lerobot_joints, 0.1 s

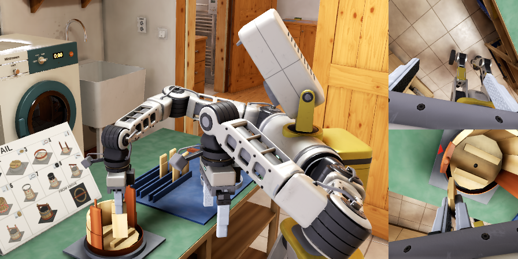R joints 102 20 -104 76 -76 84 60, 515 -88 993, -1 0 -100, -12 -99 0, 9. L joints 117 62 -82 118 -63 111 -118, 330 247 1151, 0 0 -100, 0 -100 0, 110. Torso joints 421. Base. Camera 537 1050 1638, -18 -92 -34, -98 19 2
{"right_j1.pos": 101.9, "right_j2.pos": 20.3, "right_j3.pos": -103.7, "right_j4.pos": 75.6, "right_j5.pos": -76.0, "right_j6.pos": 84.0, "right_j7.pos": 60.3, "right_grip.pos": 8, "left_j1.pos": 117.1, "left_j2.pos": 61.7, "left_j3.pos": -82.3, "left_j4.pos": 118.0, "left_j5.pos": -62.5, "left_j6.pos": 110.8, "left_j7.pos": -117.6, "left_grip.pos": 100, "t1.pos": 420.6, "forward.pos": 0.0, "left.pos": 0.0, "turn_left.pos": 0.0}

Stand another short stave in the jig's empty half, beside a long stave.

{"right_j1.pos": 99.4, "right_j2.pos": 13.2, "right_j3.pos": -103.7, "right_j4.pos": 63.5, "right_j5.pos": -76.2, "right_j6.pos": 83.8, "right_j7.pos": 59.6, "right_grip.pos": 0, "left_j1.pos": 117.1, "left_j2.pos": 61.6, "left_j3.pos": -82.3, "left_j4.pos": 118.0, "left_j5.pos": -62.4, "left_j6.pos": 110.8, "left_j7.pos": -117.5, "left_grip.pos": 100, "t1.pos": 420.7, "forward.pos": -0.1, "left.pos": 0.0, "turn_left.pos": 0.0}
